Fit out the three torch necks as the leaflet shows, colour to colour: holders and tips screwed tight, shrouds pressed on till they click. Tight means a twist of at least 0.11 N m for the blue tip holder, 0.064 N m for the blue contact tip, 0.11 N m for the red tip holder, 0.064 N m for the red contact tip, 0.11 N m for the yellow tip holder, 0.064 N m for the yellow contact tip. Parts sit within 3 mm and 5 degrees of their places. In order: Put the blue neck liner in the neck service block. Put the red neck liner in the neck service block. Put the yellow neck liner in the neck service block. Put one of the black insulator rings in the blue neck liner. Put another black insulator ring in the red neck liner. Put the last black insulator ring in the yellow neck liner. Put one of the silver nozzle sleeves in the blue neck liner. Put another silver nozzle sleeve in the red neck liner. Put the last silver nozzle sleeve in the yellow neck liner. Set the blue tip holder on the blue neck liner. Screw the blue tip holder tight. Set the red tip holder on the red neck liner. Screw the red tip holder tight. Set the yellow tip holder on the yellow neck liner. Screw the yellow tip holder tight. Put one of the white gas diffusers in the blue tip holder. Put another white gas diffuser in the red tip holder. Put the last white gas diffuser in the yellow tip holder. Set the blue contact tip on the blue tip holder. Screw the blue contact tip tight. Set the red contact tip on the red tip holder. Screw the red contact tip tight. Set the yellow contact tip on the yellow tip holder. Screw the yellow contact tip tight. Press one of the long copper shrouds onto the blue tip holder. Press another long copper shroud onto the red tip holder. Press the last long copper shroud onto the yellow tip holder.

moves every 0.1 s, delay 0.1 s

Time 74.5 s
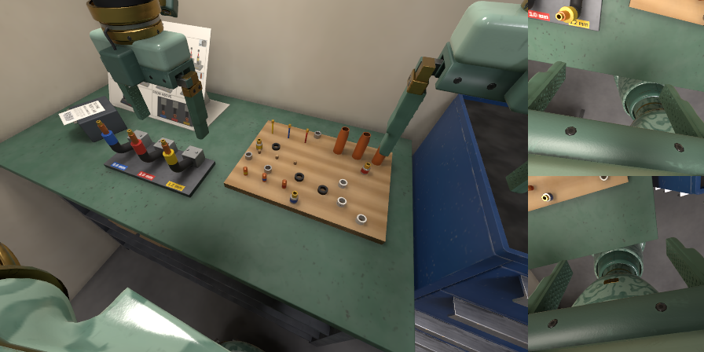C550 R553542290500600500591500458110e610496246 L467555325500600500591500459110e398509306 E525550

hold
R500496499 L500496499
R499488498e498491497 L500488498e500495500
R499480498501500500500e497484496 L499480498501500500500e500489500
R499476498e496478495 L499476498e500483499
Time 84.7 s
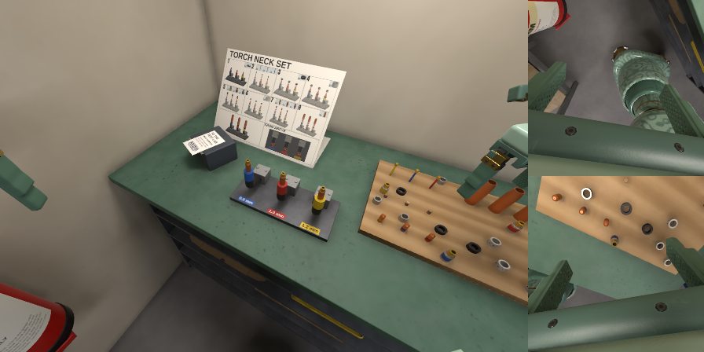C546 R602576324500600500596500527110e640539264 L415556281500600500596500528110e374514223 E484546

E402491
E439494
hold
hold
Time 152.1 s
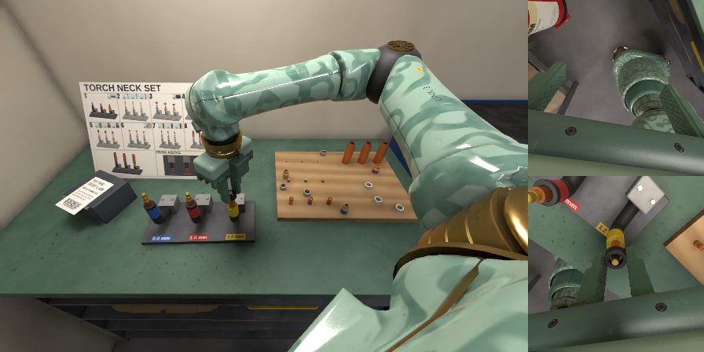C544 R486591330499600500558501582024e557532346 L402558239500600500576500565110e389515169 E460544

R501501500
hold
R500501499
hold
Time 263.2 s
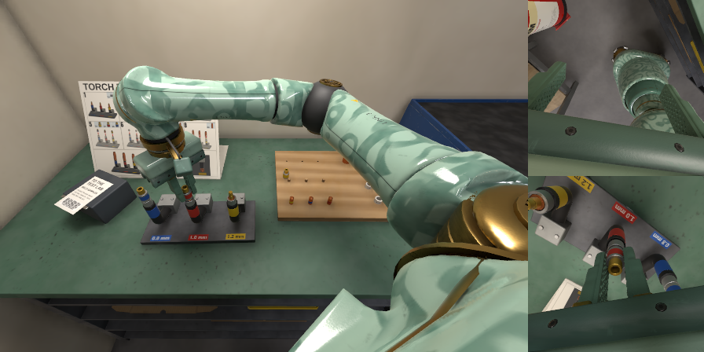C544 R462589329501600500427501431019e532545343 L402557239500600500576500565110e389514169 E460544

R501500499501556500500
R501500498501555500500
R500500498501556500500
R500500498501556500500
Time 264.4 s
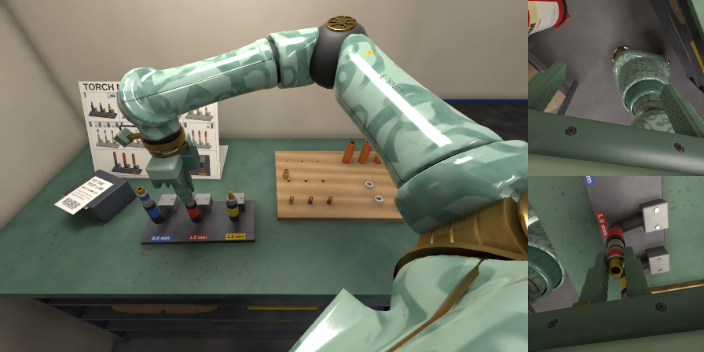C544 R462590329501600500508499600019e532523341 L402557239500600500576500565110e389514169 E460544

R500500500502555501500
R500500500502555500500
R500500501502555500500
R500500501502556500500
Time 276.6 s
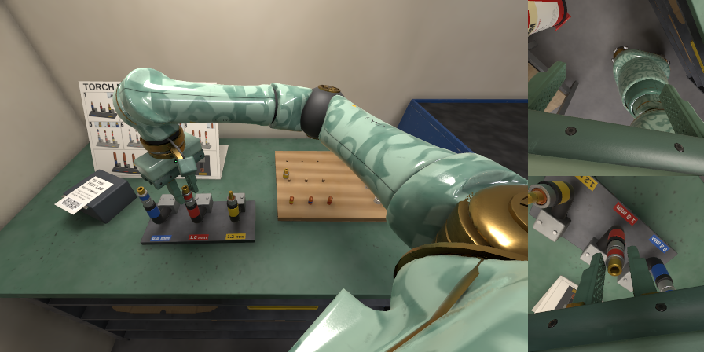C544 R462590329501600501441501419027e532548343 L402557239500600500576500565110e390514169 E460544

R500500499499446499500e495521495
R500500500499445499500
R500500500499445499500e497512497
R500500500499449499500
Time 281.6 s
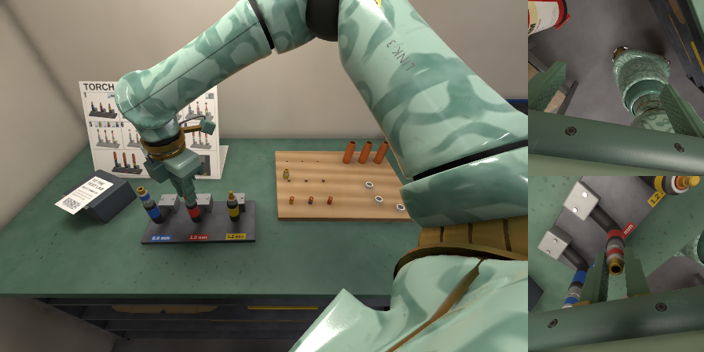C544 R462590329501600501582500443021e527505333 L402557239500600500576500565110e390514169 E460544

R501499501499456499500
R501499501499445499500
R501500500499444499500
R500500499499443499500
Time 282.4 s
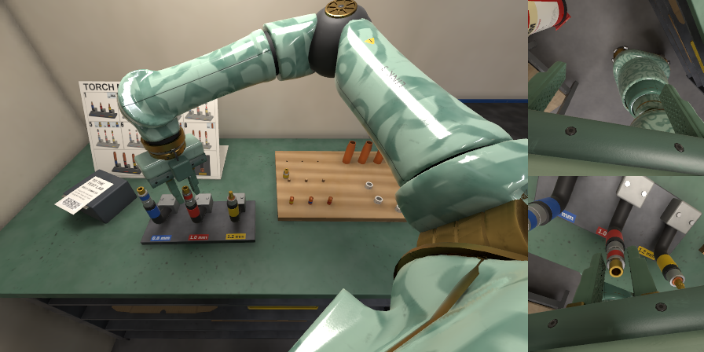C544 R462590329501600501568498574028e531519340 L402557239500600500576500565110e390514169 E460544

R500499499499444499500
R500499500499444499500
R500500500499444499500
R501500500499443499500
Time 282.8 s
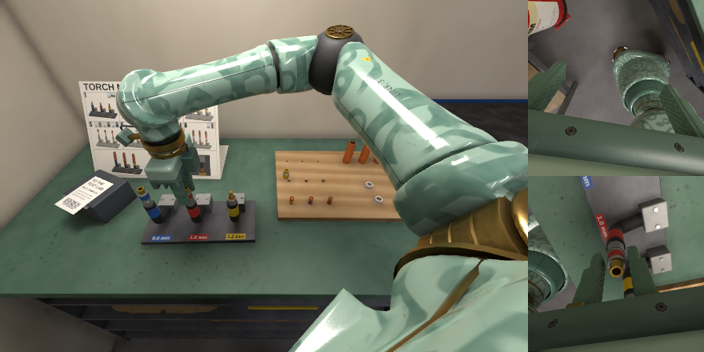C544 R462590329501600501492499600028e532526342 L402557239500600500576500565110e390514169 E460544

R501500500499444499500
R500500499499444499500
R500500499499444499500
R500500499499444499500
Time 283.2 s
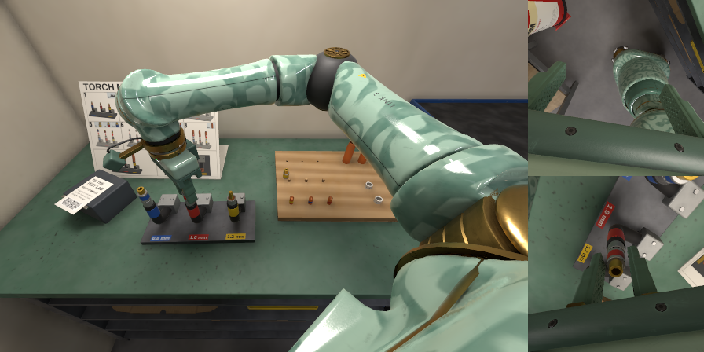C544 R462590329501600501429500570028e533534343 L402557239500600500576500565110e390514169 E460544

R500500500499443499500
R500500500499443499500
R500500500499444499500
R500499499499444499500
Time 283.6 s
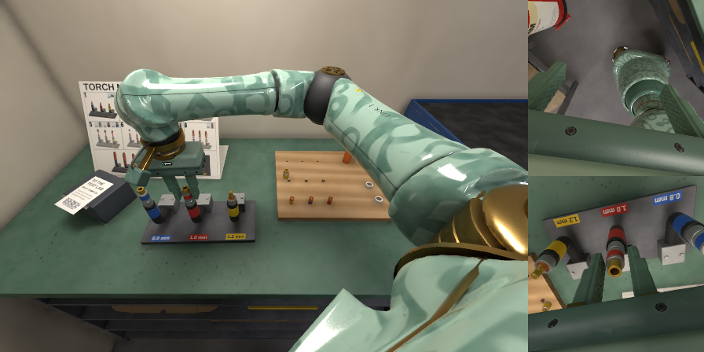C544 R462590329501600501401501486028e532541343 L402557239500600500576500565110e390514169 E460544

R500499499499444499500
R500500499499444499500
R500500500498444499500
R500500500498444499500
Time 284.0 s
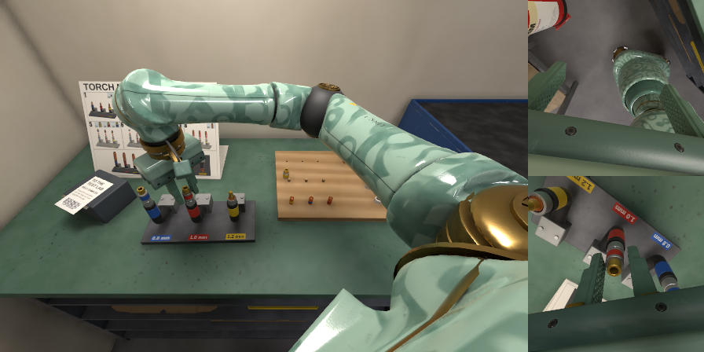C544 R462590329502600501443502418028e532547343 L402557239500600500576500565110e390514169 E460544

R501500499499444500500e497520496
R501500499499443500500
R500499500499447499500
R500500500500464499500
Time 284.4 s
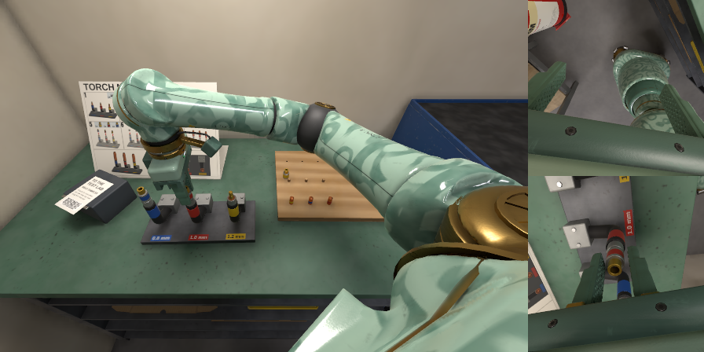C544 R462590329501600500520500402028e531555341 L402557239500600500576500565110e389515169 E460544

R500500499500487500472e500497501
R501500500500518500500
R501499500501543501500
R501499500501556501500
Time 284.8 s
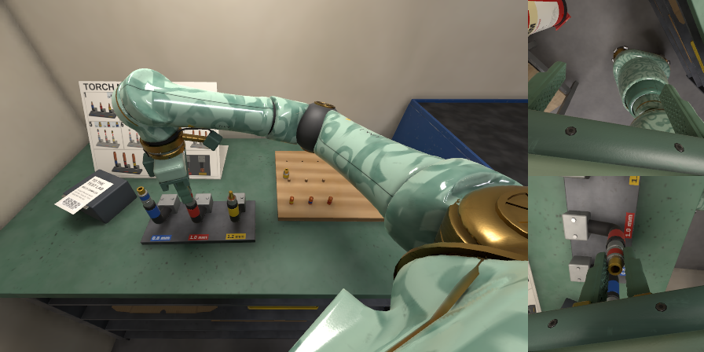C544 R462590329501600500524500403019e530555341 L402557239500600500576500565110e390514169 E460544

R501499500501558501500
R501499499501558500500
R501499499502559500500e502484502
R501499499502558500500
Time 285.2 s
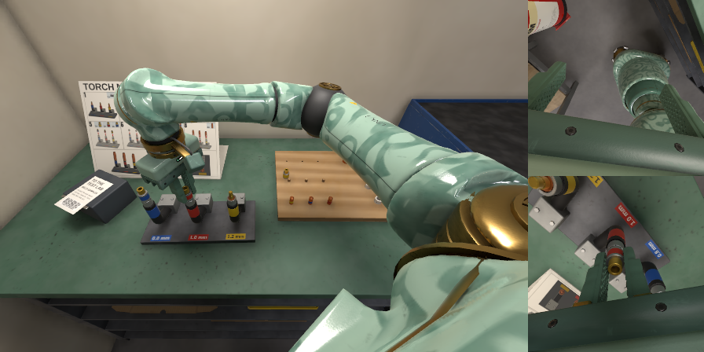C544 R462590329501600500445500417019e532547343 L402557239500600500576500565110e390514169 E460544

R501499498502557500500
R501500498502557500500
R501500498501558500500
R501500498501558500500
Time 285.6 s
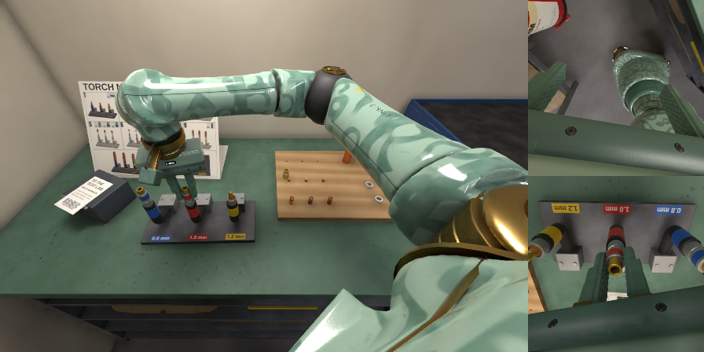C544 R462590329500600501401501483019e533540343 L402557239500600500576500565110e389514169 E460544

R500500498501558500500
R500500498501558501500
R500500498501558501500
R499499498501558501500
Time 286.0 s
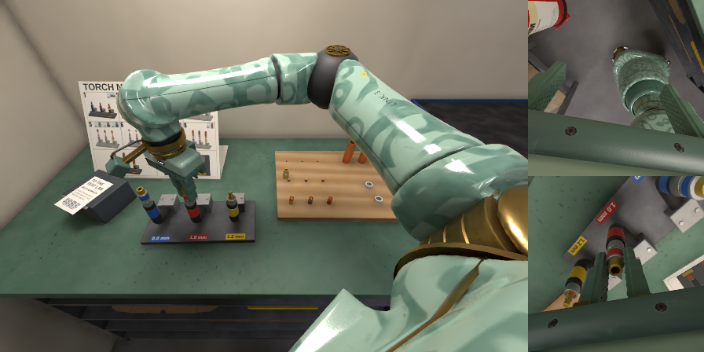C544 R462590329501600501421500561019e533533343 L402557239500600500576500565110e389514169 E460544

R499499498501558501500
R499499499501558501500
R499499499501558501500
R499499499502558501500
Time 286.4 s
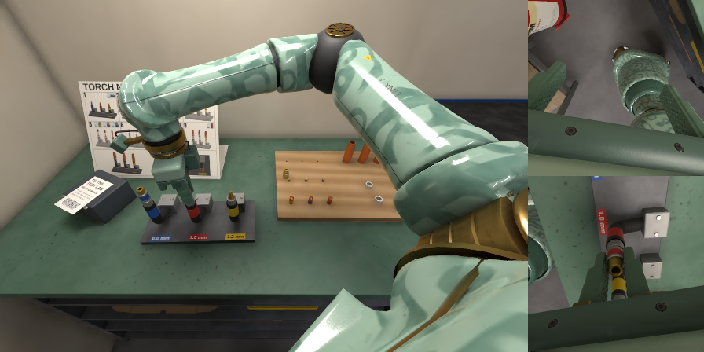C544 R462590329502600500491500600019e532526342 L402557239500600500576500565110e389514169 E460544

R499499500502558501500
R499499500502557501500
R499499500503557501500
R499499501503558500500
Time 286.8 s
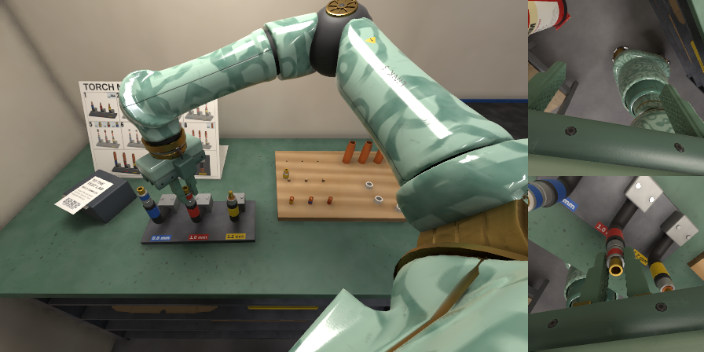C544 R462590329501600500559499581019e531519340 L402557239500600500576500565110e389514169 E460544

R500500500500500500500
hold
hold
hold
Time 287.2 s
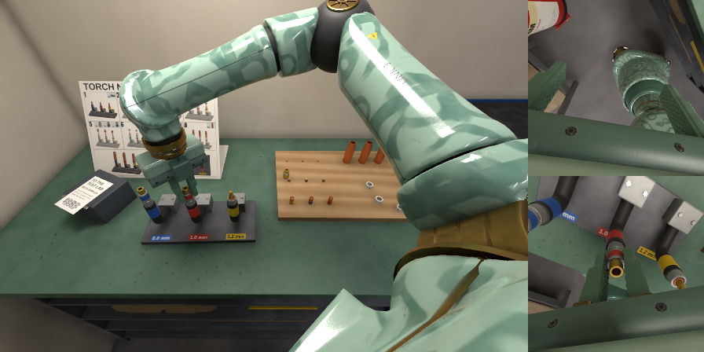C544 R462590329500600500575500566018e531517339 L402557239500600500576500565110e390514169 E460544

hold
R501500499500503499500
R501500499500521499500
R501500499501541500500
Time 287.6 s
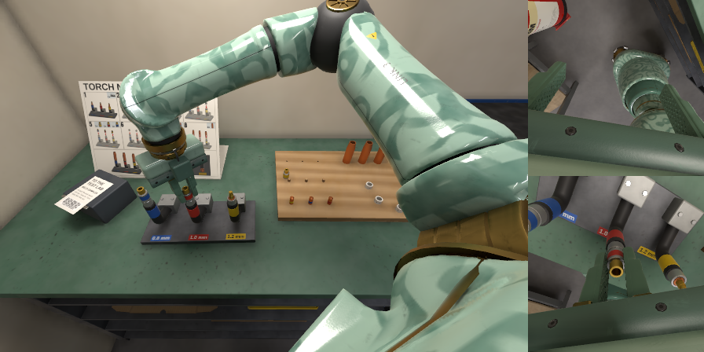C544 R462590329501600500576500566018e531517339 L402557239500600500576500565110e390514169 E460544

R501500499501551500500
R501499499501550500500
R501499499501532499500
R501499500501513499500
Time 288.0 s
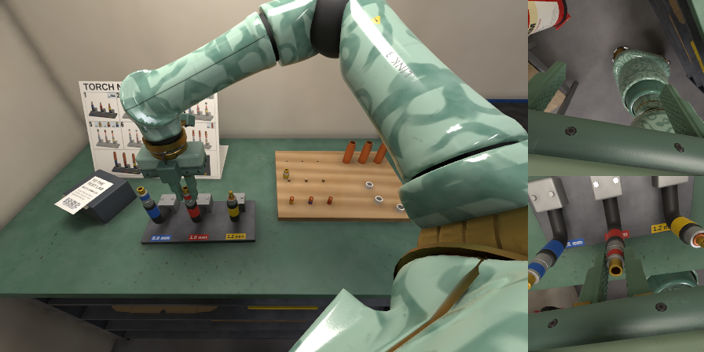C544 R462590329500600499600500501019e530511337 L402557239500600500576500565110e390514169 E460544

hold
hold
R501499500500500499511
hold
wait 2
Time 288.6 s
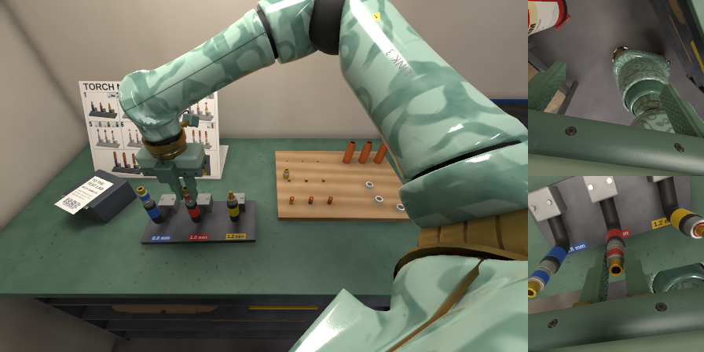C544 R462590328500600499600500496019e529510336 L402557239500600500576500565110e390514169 E460544

hold
hold
hold
hold
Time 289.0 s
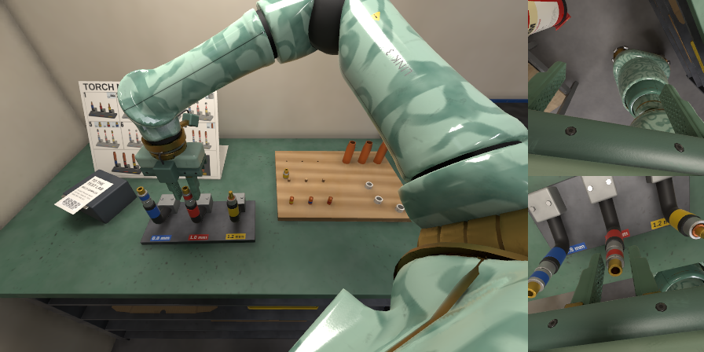C544 R462590329501600500600499496030e529510336 L402557239500600500576500565110e390514169 E460544

R501493500
R501486500
R502476501e508492499
R506472504500498500500e514495502
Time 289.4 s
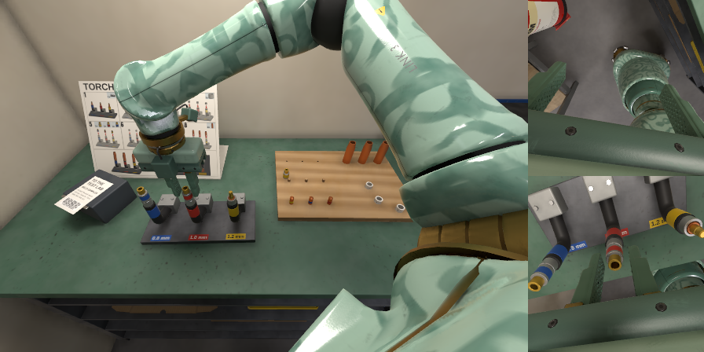C544 R462587329501600500600499496030e530509336 L402557239500600500576500565110e390514169 E460544

R520481516500494500500
R534498527500490500503
R541512533500488500500
R542519533499487500500
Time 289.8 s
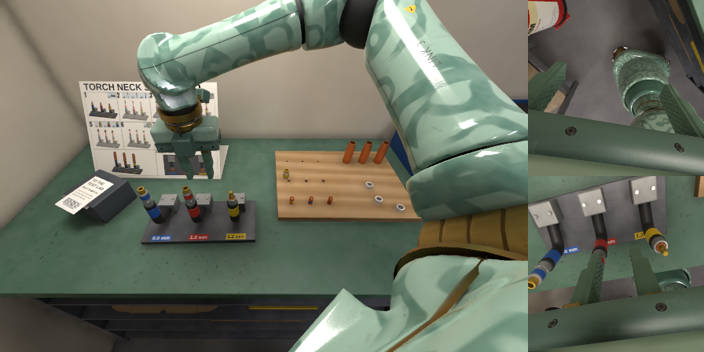C544 R470581335501600500600499504032e540509339 L402557239500600500576500565110e390515169 E460544

R541522532499487499500
R541523532500487499500
R540523532500488500500
R541523532500488500500
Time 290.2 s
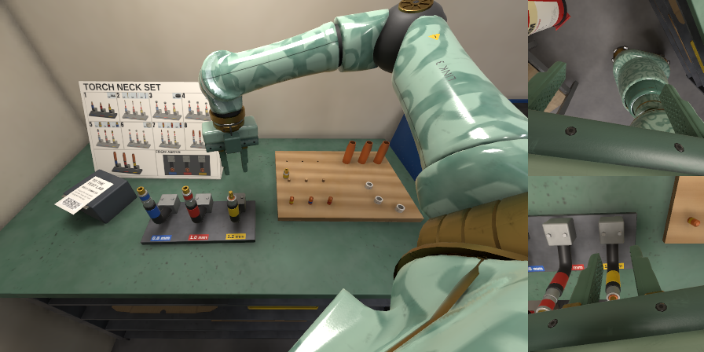C544 R489591351501600499597500525033e557518343 L402557239500600500576500565110e390515169 E460544

R541523532500487500500
R540523532500487500500
R539522532500487499500
R540522532501488499500
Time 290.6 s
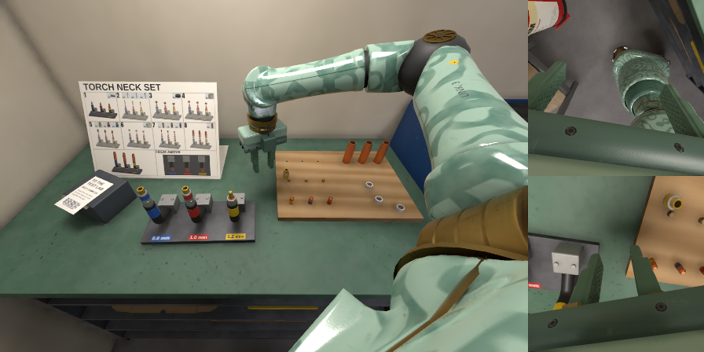C544 R505600365500600499591500542033e571528343 L402557239500600500576500565110e390515169 E460544

R536521528501493500500
R531519524
R521515517
R513511510
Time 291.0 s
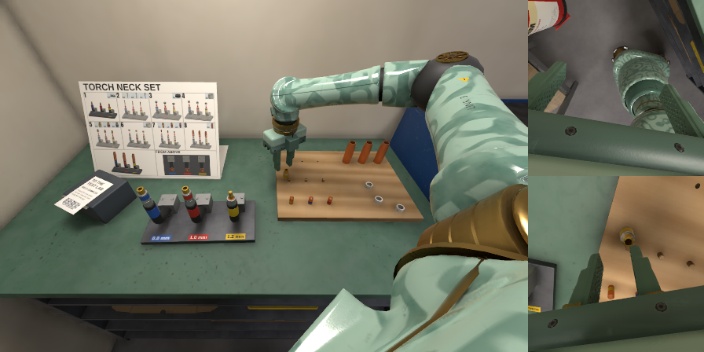C544 R519609376500600500587500550033e579535341 L402557239500600500576500565110e389515169 E460544

R505505505
hold
R500499500
hold
hold
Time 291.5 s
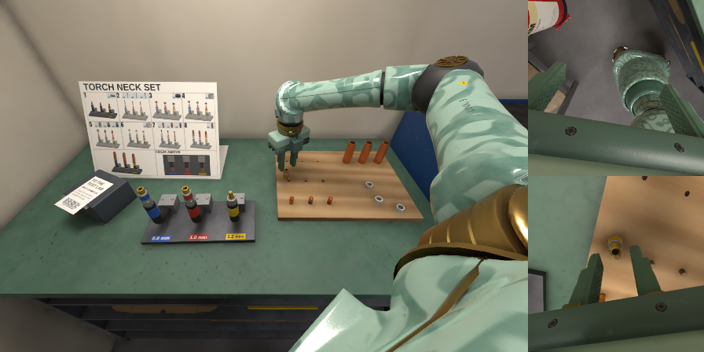C544 R521611378500600500587500550033e580536341 L402557239500600500576500565110e390514169 E460544

R500502500
R500505500
R500510499e495499502
R500514499e495501502
R500516500
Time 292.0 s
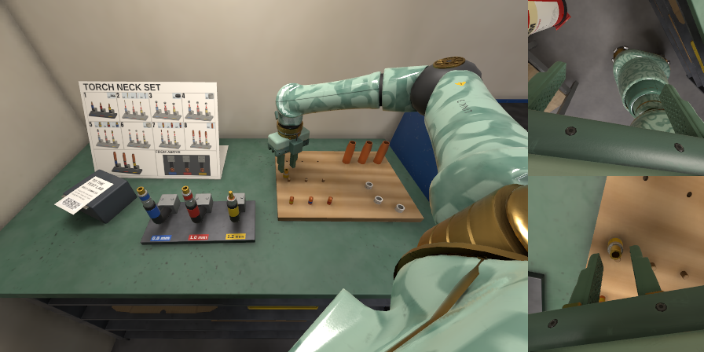C544 R521614378501600500587499550033e580536341 L402557239500600500576500565110e389514169 E460544

R500516499
R500512500
R500507500500500500500
hold
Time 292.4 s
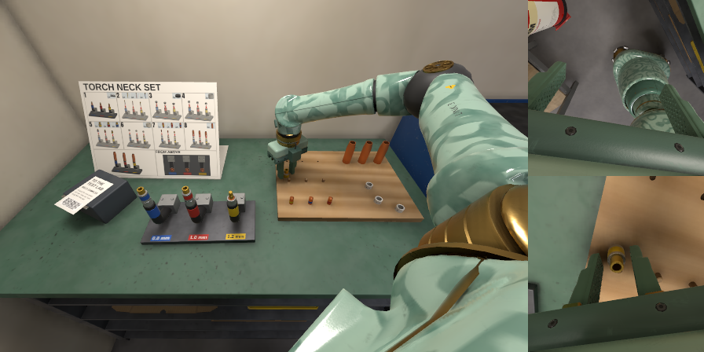C544 R521620378501600500587499550033e578538342 L402557239500600500576500565110e389514169 E460544

hold
R500500499500500500467
hold
hold
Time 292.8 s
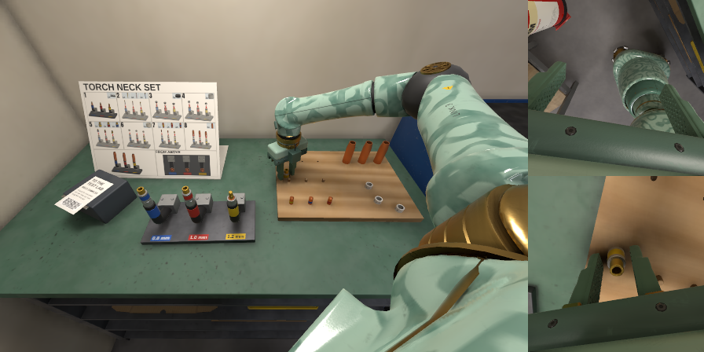C544 R521621378501600500587499550033e578539342 L402557239500600500576500565110e389514169 E460544

hold
hold
hold
R501493500
R500486500500499500500
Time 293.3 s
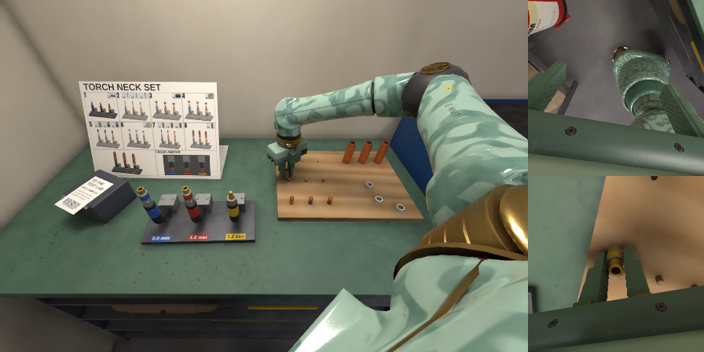C544 R521621378501600500587499550019e578539342 L402557239500600500576500565110e389514169 E460544

R499476499500497500500
R498471496500495500500
R495472492500489500500
R491478487499484500500
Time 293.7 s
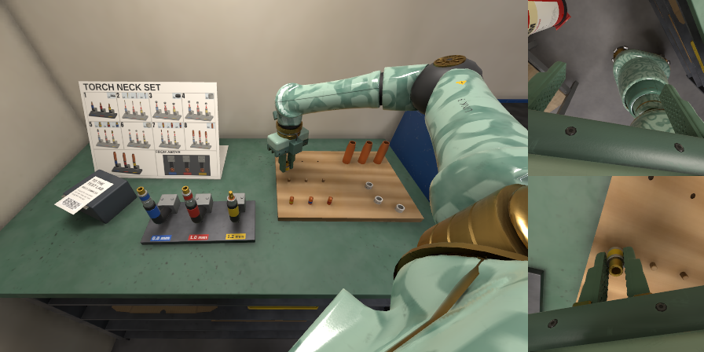C544 R521611377500600501584499555019e580536341 L402557239500600500576500565110e389514169 E460544

R488483484499481500500
R486486482500480500500
R486488481500480500500
R486488481499481500500
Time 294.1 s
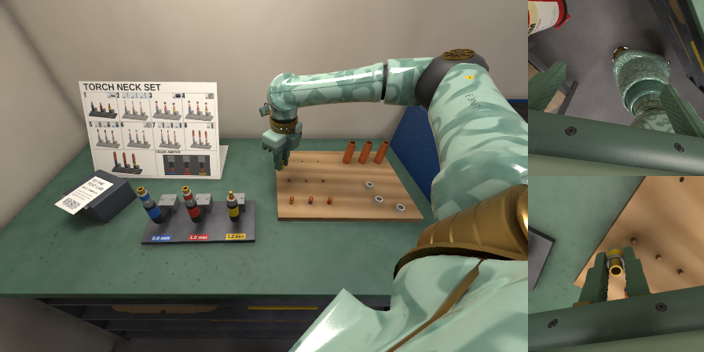C544 R516604370501600501565499576019e580534341 L402557239500600500576500565110e390514169 E460544

R486487481499481501500
R486487481500481501500
R486487480500481500500
R486488481499481500500e492493502
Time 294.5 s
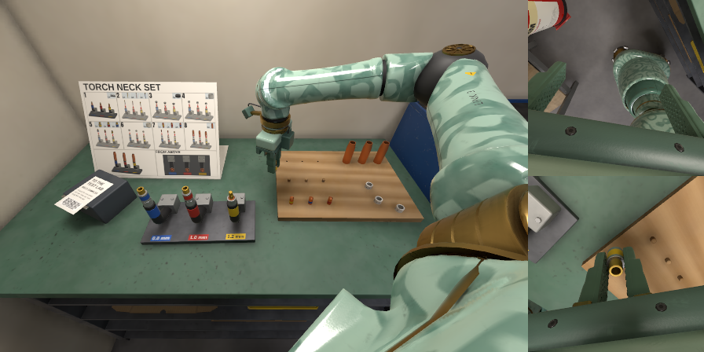C544 R510599362500600501542499591019e579532341 L402557239500600500576500565110e389514169 E460544

R486488481499481500500e491492502
R486488481500480500500e491494502
R486487481500480500500e491494502
R486487481499481501500e489495502
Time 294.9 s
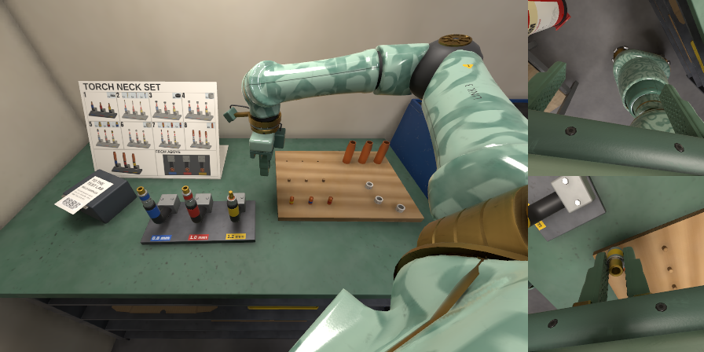C544 R504594354500600501514499599019e576529342 L402557239500600500576500565110e390514169 E460544

R486487481499481501500e489495502
R486488480500481500500e488494502
R486488480500481500500e487494502
R485487481500481501500e489492501
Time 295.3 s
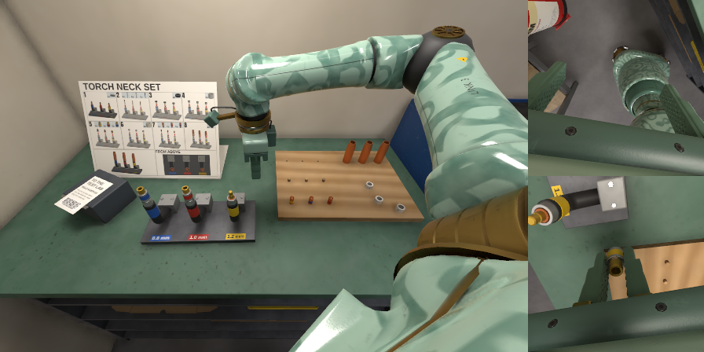C544 R498589346499600500486500599019e571527343 L402557239500600500576500565110e390514169 E460544

R486487481499480501500e487492501
R486487480499481500500e485495502
R484489477500487500500e482492502
R481490475500494500500e479490501
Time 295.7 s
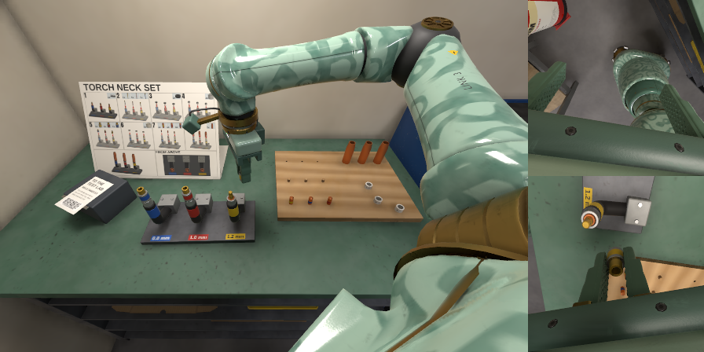C544 R492584338499600500460500592019e566524343 L402557239500600500576500565110e389514169 E460544

R484495478500498500500
R489501484
R495502493
R499501498
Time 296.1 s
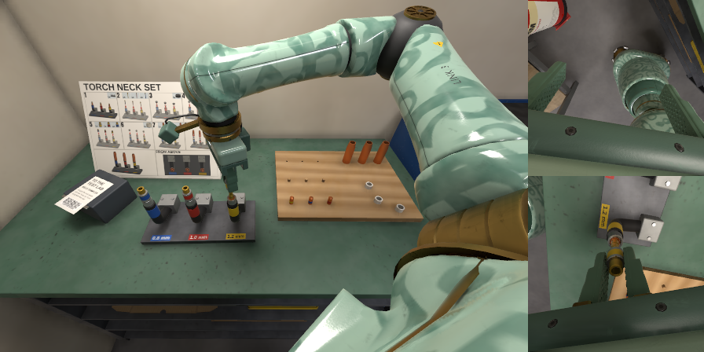C544 R486583330499600500457500590019e558521344 L402557239500600500576500565110e390514169 E460544

hold
hold
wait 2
R500501500
R500504500501500500500
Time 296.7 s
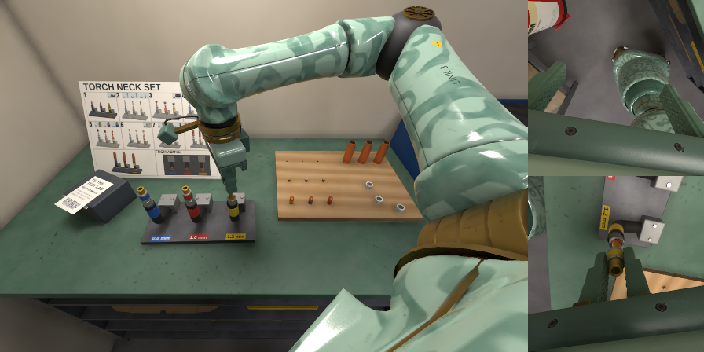C544 R486583330499600500457500590019e558521344 L402557239500600500576500565110e390514169 E460544

R501507500
R501509500501500499500
R501508500
R500506500
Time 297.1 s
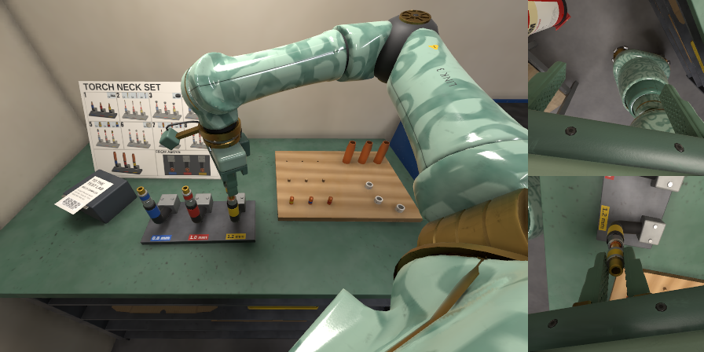C544 R486585330499600500457499590019e557523344 L402557239500600500576500565110e390514169 E460544

R500503499
hold
R500500499
hold
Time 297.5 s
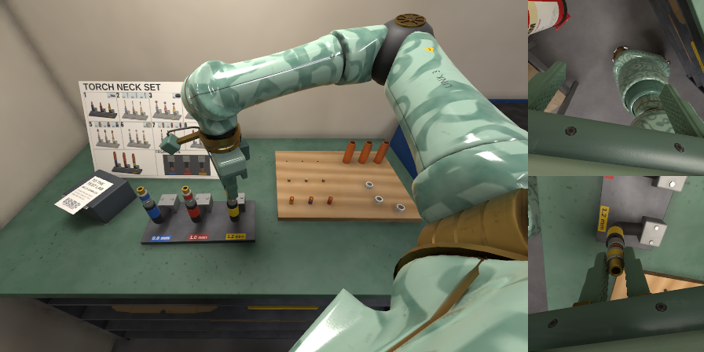C544 R486588330500600501457499590019e556523344 L402557239500600500576500565110e390514169 E460544

R501501500
R501501500
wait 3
R501500500
R501498500
R501499500
hold
hold
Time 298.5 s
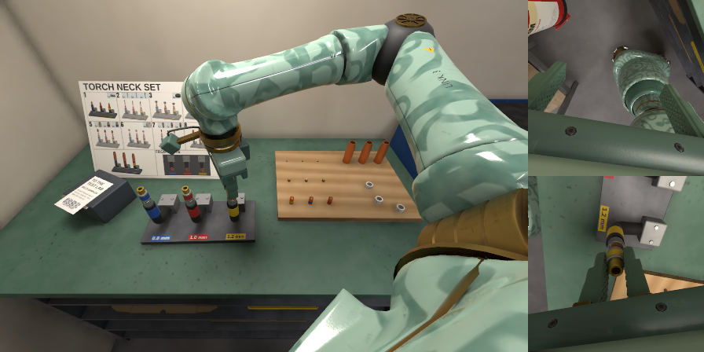C544 R486588330500600501457499590019e557523344 L402557239500600500576500565110e390514169 E460544

R500500500
hold
R500501500
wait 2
R501500499
hold
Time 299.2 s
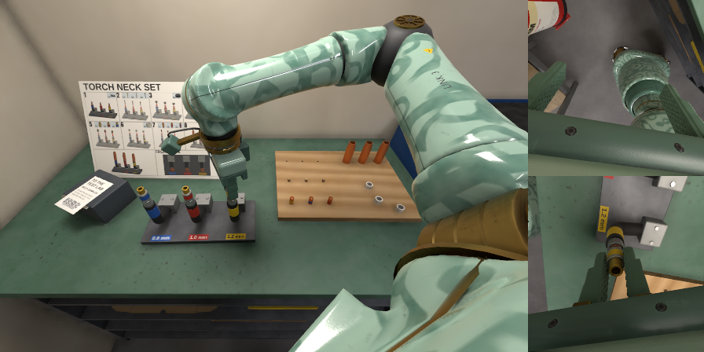C544 R486588330500600501457499590019e556524344 L402557239500600500576500565110e390514169 E460544

R500500500
hold
hold
hold
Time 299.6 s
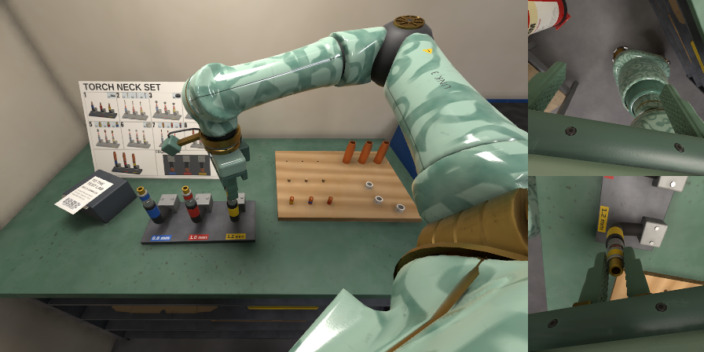C544 R486589330500600501457499590019e556524344 L402557239500600500576500565110e390514169 E460544

R501501499
R501502499
R500502500
R500502500500503500500
R500501500501520500500
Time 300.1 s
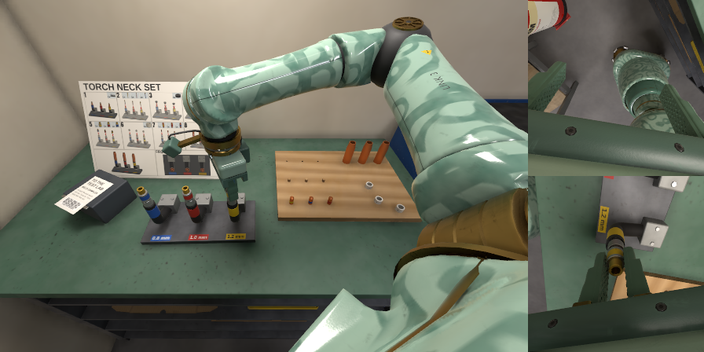C544 R486589330500600501457499590019e556524344 L402557239500600500576500565110e390514169 E460544

R501501500501539500500
R501501500501550501500
R501501500501552501500
R501501500501552501500
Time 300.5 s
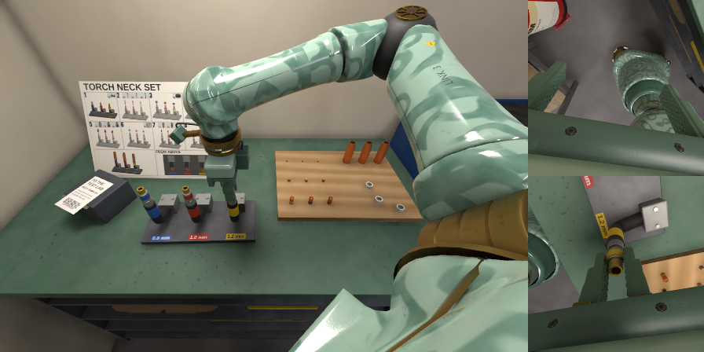C544 R486589330500600501511499599019e556521344 L402557239500600500576500565110e390514169 E460544

R501501500501552500500
R501501500501551500500
R501501501501551500500
R501501501501552500500e494481493
